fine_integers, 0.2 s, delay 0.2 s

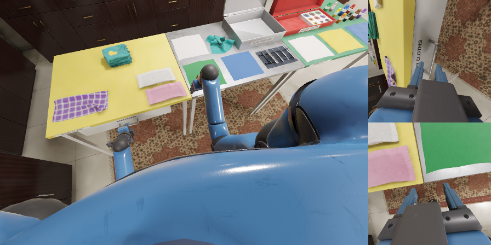R 524 -253 912, 37 0 -93, 0 -100 0, 69. L 480 212 783, 74 0 -67, -67 0 -74, 31. Base. Camera 63 -18 1560, 40 -13 -91, -31 -95 0
52356,-25297,91247,30840,-22,5983,6892,48022,21168,78269,-17253,17295,-7688,3125,0,0,0

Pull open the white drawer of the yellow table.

52341,-25311,91244,30839,-22,5992,6892,48208,21278,77835,-17251,17284,-7707,3125,-3,-6,-1
